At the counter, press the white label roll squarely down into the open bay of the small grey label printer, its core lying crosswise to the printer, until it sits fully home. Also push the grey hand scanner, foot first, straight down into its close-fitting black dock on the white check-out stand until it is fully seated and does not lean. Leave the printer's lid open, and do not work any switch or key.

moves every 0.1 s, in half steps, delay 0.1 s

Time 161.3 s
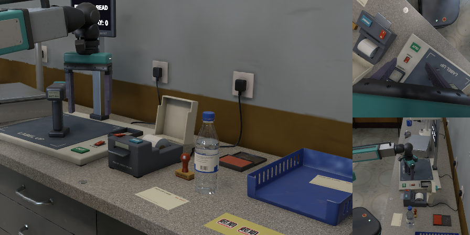C514 R436580572501600500401501516101e420513553

R402492526499484502500
R414494524
R431496520
R451498513
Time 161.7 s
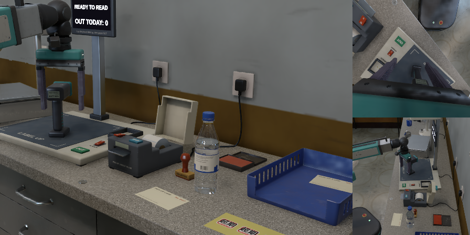C514 R416578578501600500400501504101e403512556

R470498508
R486498504
R495500501
hold
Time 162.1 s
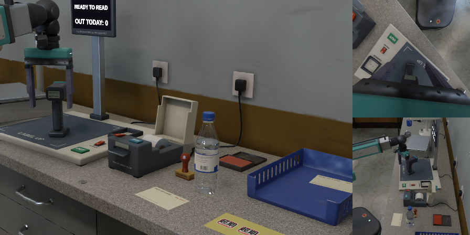C514 R408578580500600500400500504101e397511558

hold
hold
R503500515500498500489
R501500533
R502500557
